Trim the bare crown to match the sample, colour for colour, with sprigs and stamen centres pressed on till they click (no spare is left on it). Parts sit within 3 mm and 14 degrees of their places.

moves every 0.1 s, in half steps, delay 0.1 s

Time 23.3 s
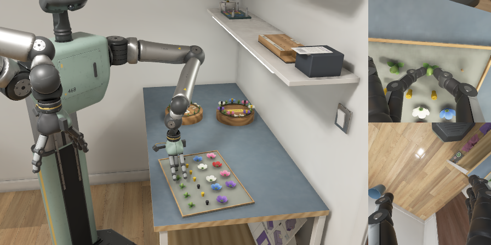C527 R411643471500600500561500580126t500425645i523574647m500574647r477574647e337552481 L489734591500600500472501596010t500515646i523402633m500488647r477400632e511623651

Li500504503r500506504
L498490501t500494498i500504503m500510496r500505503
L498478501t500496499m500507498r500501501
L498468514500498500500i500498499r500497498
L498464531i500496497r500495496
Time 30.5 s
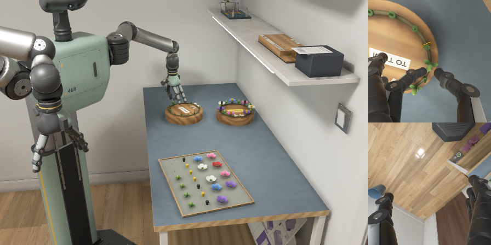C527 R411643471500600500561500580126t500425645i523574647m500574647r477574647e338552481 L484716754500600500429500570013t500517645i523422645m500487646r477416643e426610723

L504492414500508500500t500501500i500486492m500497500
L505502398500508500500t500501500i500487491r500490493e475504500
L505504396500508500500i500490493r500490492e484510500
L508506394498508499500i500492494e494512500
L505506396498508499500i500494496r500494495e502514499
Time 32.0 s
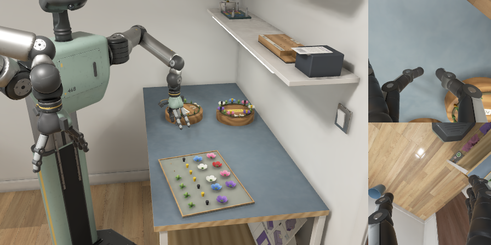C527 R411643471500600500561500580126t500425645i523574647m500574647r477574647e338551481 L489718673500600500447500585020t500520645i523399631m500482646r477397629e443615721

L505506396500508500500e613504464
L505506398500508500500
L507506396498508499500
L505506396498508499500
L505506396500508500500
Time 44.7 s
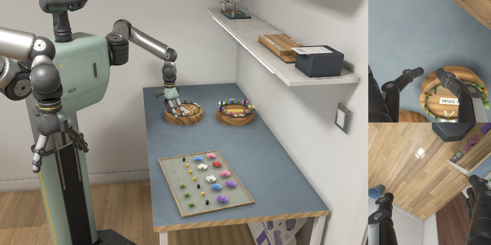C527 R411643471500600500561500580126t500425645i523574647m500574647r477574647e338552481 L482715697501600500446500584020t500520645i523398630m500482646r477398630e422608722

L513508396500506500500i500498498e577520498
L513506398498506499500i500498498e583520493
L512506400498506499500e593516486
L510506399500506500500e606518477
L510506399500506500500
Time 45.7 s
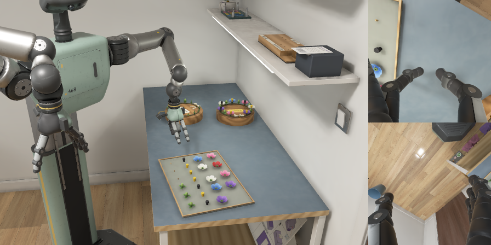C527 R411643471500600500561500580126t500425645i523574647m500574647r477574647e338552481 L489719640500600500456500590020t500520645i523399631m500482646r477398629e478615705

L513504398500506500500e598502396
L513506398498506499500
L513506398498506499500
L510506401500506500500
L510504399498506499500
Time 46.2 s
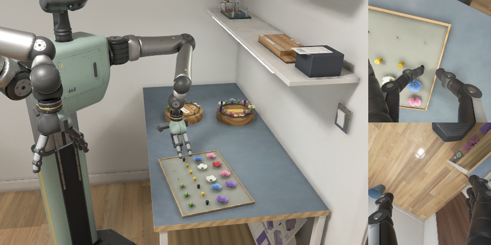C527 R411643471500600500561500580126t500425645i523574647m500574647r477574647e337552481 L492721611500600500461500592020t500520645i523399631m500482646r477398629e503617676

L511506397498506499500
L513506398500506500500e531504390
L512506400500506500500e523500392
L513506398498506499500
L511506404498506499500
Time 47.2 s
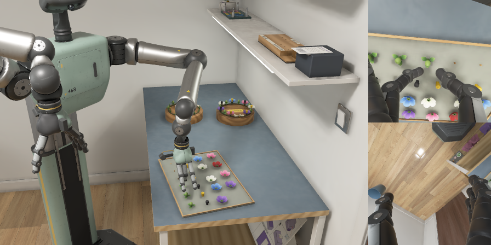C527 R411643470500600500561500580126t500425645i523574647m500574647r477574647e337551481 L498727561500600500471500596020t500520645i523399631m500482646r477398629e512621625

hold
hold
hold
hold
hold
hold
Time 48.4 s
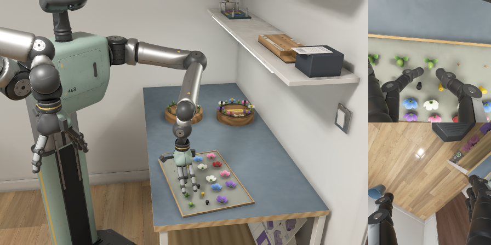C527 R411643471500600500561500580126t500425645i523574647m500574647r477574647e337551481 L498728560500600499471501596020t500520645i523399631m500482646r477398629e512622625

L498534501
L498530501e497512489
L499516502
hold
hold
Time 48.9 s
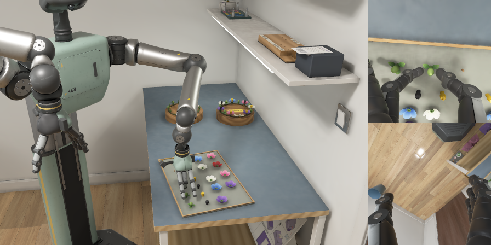C527 R411643471500600500561500580126t500425645i523574647m500574647r477574647e337551481 L498734560500600499472501596020t500520645i523399631m500482646r477398629e511625623

hold
Lt500497500i500498498m500503500
Lt500496500m500504500
Lt500496500m500504500
Lt500496500m500504500
Lt500496500m500504500
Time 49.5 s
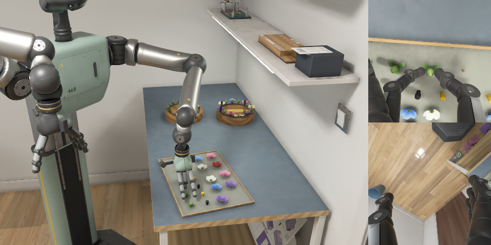C527 R411643471500600500561500580126t500425645i523574647m500574647r477574647e337551481 L498734560500600499472501596014t500517645i523400631m500485646r477398629e511625623

Lt500496500m500504500
Lt500499500m500501500
Lt500497498i500499499m500506497r500502502
Lt500493497i500503502m500511495r500506505
Li500506505m500511495
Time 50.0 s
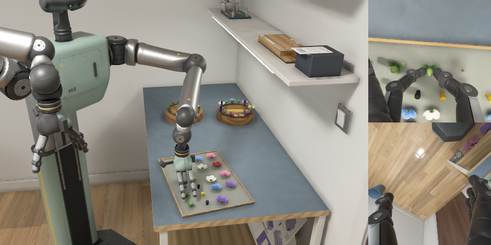C527 R411643471500600500561500580126t500425645i523574647m500574647r477574647e337551481 L498734560500600499472501596009t500515645i523400632m500488646r477398629e511625623

L499492502t500492497i500506505m500511496r500506505
L499482502i500505503r500506505
L497472510i500504503r500506505
L496464524500498500500i500503502r500507505
L495466550500496500500i500505503r500504503
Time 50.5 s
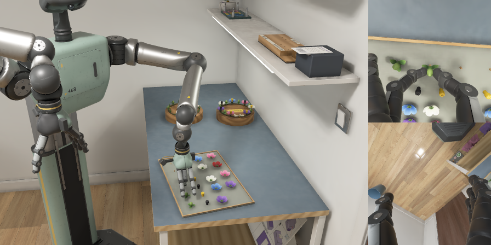C527 R411643470500600500561500580126t500425645i523574647m500574647r477574647e337551481 L498731561500600499472501596007t500514644i523409639m500489646r477407637e512623625

L493476581500496500500i500502501
L491486601500496500500i500502501r500501501
L490490607502494501500i500503502e494488594
L490492607502494501500e487488596
L491492603500496500500e479488602
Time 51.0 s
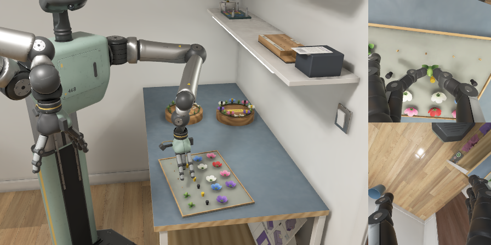C527 R411643471500600500561500580126t500425645i523574647m500574647r477574647e337551481 L496725583500600499468501595007t500514644i523413641m500489646r477411640e512619647

L489490605500496500500i500501500
L489490603500496500500
L490492605502496501500
L491492603502494501500i500502501
L489490603i500504502
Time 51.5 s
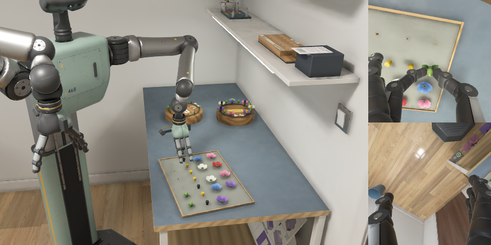C527 R411643471500600500561500580126t500425645i523574647m500574647r477574647e337552481 L495723611501600499464501593007t500514644i523416643m500489646r477411640e503617677

L489490605500496500500
L489492603500494500500
L489492603
L490490601500496500500
L489490605502494501500i500502500e392498564
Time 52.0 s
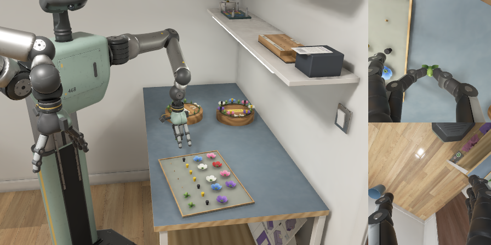C527 R411643471500600500561500580126t500425645i523574647m500574647r477574647e337552481 L493721640501600499460501592007t500514644i523420644m500489646r477411640e479615705

L491492603e395500553
L490492601500496500500e395494542
L489492603500494500500e400492531
L489490603e409488521
L490490601500496500500e417488517
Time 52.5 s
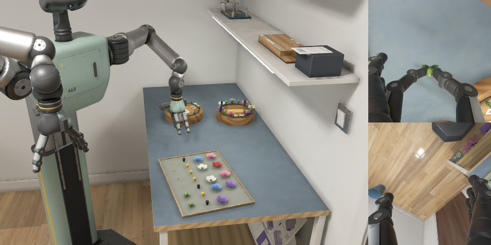C527 R411643471500600500561500580126t500425645i523574647m500574647r477574647e338552481 L491718669500600499456501590007t500514644i523422644m500489646r477411640e449614720

L491490603500494500500e429486510
L491492603502494501500e438488506
L489492603502496499500
L489490603502496499500
L489490603500494500500
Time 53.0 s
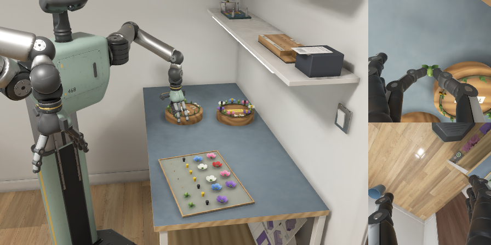C527 R411643471500600500561500580126t500425645i523574647m500574647r477574647e338552481 L489716698500600500452501588007t500514644i523422644m500489646r477411640e429610722

L490496592500494500500e475494500
L493504571e485504500
L494512544e496504501
L497516518
L499512502
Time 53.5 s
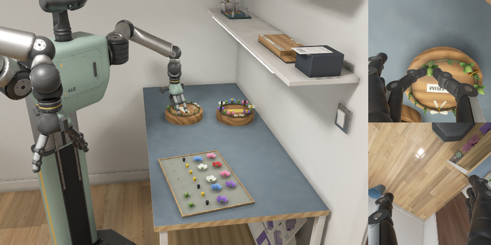C527 R411643471500600500561500580126t500425645i523574647m500574647r477574647e338551481 L488717719500600499449501586007t500514644i523422644m500489646r477411640e424608723

hold
hold
hold
hold
hold
hold
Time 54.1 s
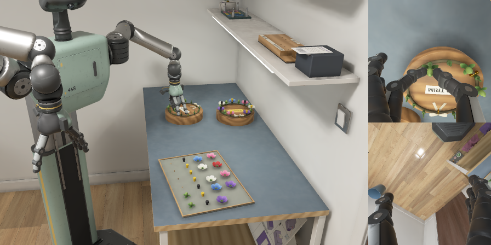C527 R411643471500600500561500580126t500425645i523574647m500574647r477574647e338551480 L488719720500600500449500586007t500514644i523422644m500489646r477411640e424609723

hold
L497498497
hold
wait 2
L498500501500506500500
L498500501500512500500
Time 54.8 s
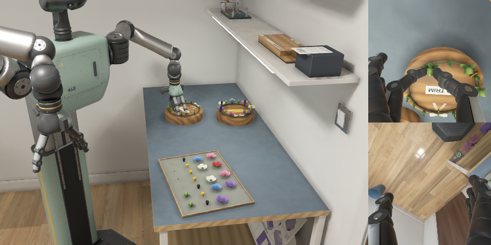C527 R411643471500600500561500580126t500425645i523574647m500574647r477574647e338551480 L488719719500600500450500586007t500514644i523422644m500489646r477411640e424609723

L498500499499514498500
L498500499499512498500
L496502501500508500500
L498504499
L498506499
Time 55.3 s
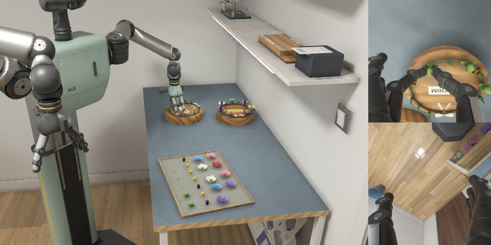C527 R411643471500600500561500580126t500425645i523574647m500574647r477574647e338551480 L488719720501600499459501591007t500514644i523422644m500489646r477411640e424608723

L498508499
hold
hold
hold
L496500501t500488495i500499500m500517492r500499499
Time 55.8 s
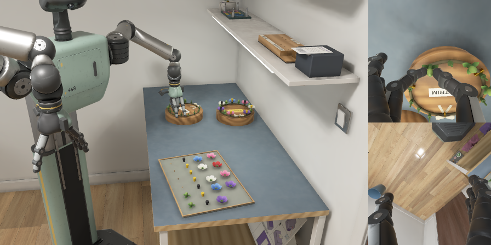C527 R411643471500600500561500580126t500425645i523574647m500574647r477574647e338551480 L488721720501600499459501591007t500514644i523422644m500489646r477411640e425609723

L496506501499500498500t500486494m500521490
L498510501t500485493i500500501m500522489r500501500
L496510501i500501501r500503502
L496510501m500521490r500505503
L496514501498500499500r500505503
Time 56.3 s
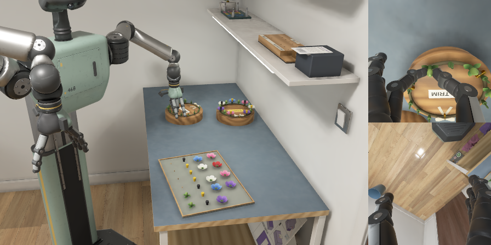C527 R411643471500600500561500580126t500425645i523574647m500574647r477574647e338551480 L488722720502600499459502591006t500513644i523421645m500490645r477413641e425609723

L496516501i500501500r500502501
L499500502500500500500t500486494r500502501
L498500501
hold
hold
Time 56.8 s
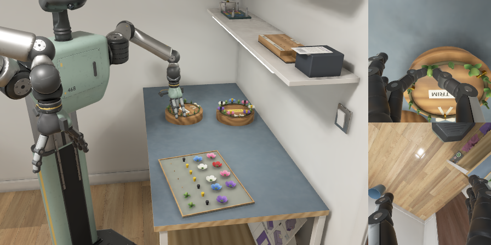C527 R411643471500600500561500580126t500425645i523574647m500574647r477574647e338551480 L488722720502600498459503591006t500513644i523422645m500490645r477417643e424609723

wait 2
Lt500486494r500501500
L496500501t500493498m500510496
L496498501t500501500m500501500r500499500
L496498501501500502500m500499500r500499500
L496494501
L496478501t500501500m500499500
L497460497t500502500
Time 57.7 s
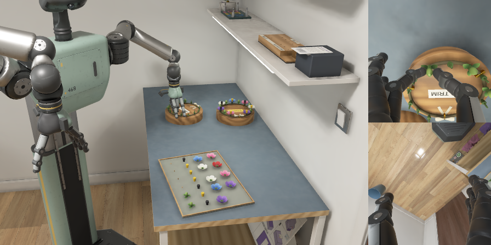C527 R411643471500600500561500580126t500425645i523574647m500574647r477574647e338551480 L488721720501600499459502591010t500515644i523422645m500487646r477417643e425609723

L498456483t500503500m500498500
L502464461t500504500i500488494m500496500r500491494
L507482429500502500500i500483491m500496500r500486490e508506500
L509498403t500503500i500481488m500497500r500486490
L510504393500502500500i500489492m500498501r500489491
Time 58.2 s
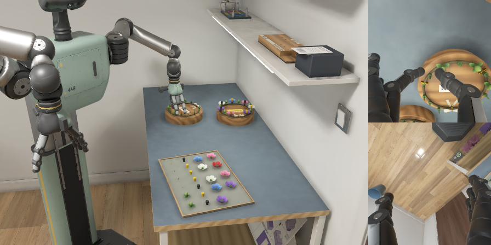C527 R411643471500600500561500580126t500425645i523574647m500574647r477574647e338551480 L488713708502600499459502591017t500519644i523409638m500484646r477408637e424606722

L509506391500504500500r500493494
L509508391i500496496r500495496e561518498
L510508393i500496497e569524496
L510506393500502500500
L509506391499504502500i500496496
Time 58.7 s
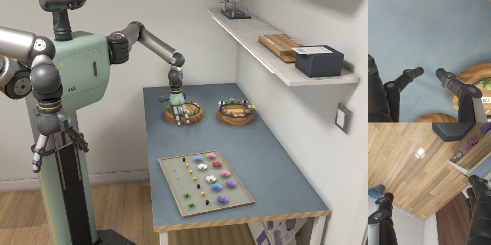C527 R411643471500600500561500580126t500425645i523574647m500574647r477574647e338551480 L491716678502600499461501592020t500520644i523403635m500482647r477398629e438610722

L508508392i500496496
L510508393500502500500i500496496
L508506392
L508506392498502499500
L509506391498504499500
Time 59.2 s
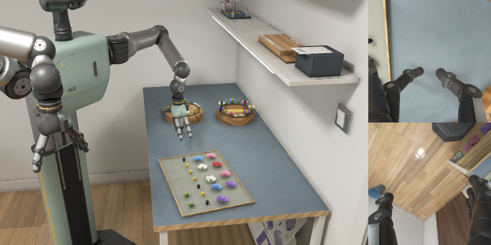C527 R411643471500600500561500580126t500425645i523574647m500574647r477574647e338551480 L494718648501600500463501593020t500520644i523403634m500482647r477398629e468613712

L508506392
L510506393500502500500
L511508391500502500500e597502393
L510508393500502500500e582504385
L510506393500504500500e568508384
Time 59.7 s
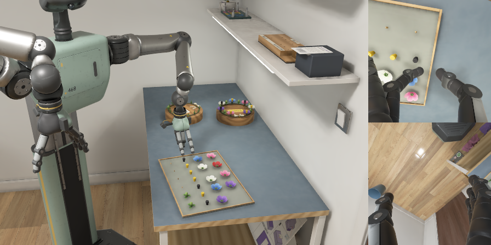C527 R411643471500600500561500580126t500425645i523574647m500574647r477574647e338551481 L496721618501600500466500594020t500520644i523402634m500482647r477398629e496615686

L508506392e556508385
L510506393498502499500e545504388
L508508394498502499500e533510391
L510506393500502500500e525514391
L510506395500502500500e517508391
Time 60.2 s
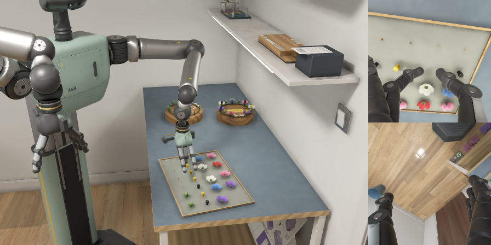C527 R411643471500600500561500580126t500425645i523574647m500574647r477574647e337551480 L499723587500600500468500595020t500520644i523402634m500482647r477398629e511617654

L510506393498502499500
L510506393498504499500
L510506395
L508508401500502500500
L508510415500502500500
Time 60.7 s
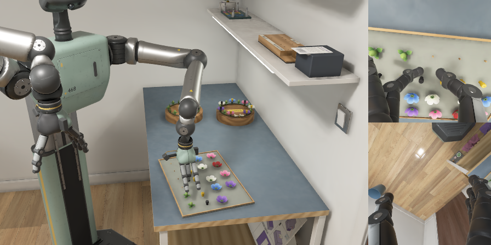C527 R411643471500600500561500580126t500425645i523574647m500574647r477574647e337551481 L501725557499600500470500595020t500520644i523402634m500482647r477398629e512620625

L506514439
L503518466498502499500
L501514488
hold
L499498502
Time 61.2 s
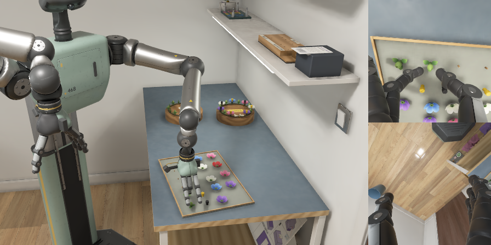C527 R411643470500600500561500580126t500425645i523574647m500574647r477574647e337551481 L502729545499600500471499596020t500520644i523402634m500482647r477398629e508624610

hold
hold
hold
hold
L501498504
hold
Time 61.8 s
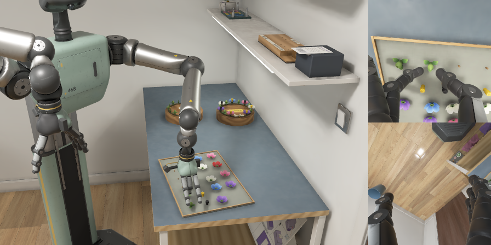C527 R411643470500600500561500580126t500425645i523574647m500574647r477574647e337551481 L502729545499600500471500596020t500520644i523402634m500482647r477398629e508624611

hold
hold
L497514503
L497528503e495512488
L499526504
